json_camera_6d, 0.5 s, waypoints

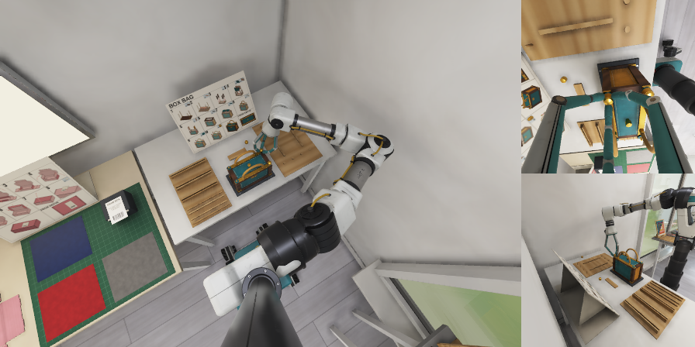R 4 -116 1083, -26 48 84, -11 85 -52, 16, tips 0 -14 199, 13 6 199, -12 8 199. Base. Camera 1119, 0 -36 -93
{"arm": {"position": [0.004, -0.116, 1.083], "rotation": [0.958, 0.231, 0.167, -0.113, 0.845, -0.522], "gripper": 0.016, "thumb": [0.000, -0.014, 0.199], "index": [0.013, 0.006, 0.199], "middle": [-0.012, 0.008, 0.199]}, "base": [0.000, 0.000, 0.000]}

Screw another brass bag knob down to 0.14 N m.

{"arm": {"position": [0.004, -0.116, 1.083], "rotation": [0.252, 0.867, -0.430, -0.931, 0.097, -0.352], "gripper": 0.001, "thumb": [0.000, -0.008, 0.198], "index": [0.007, 0.004, 0.197], "middle": [-0.007, 0.003, 0.197]}, "base": [0.000, 0.000, 0.000]}
